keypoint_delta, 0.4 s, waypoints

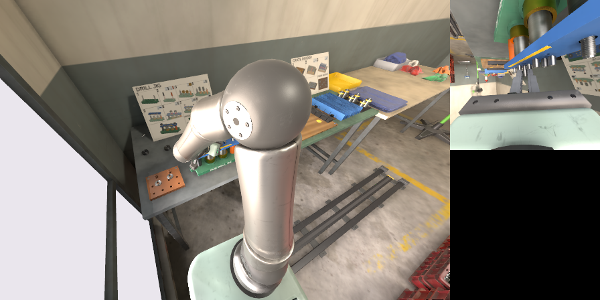R -27 468 502, 46 50 73, -85 0 53, 10. Base. Head -22 46. Camera 600, 0 72 69, 100 0 0

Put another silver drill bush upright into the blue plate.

R500506500491500506508500495 B500500500 E500500
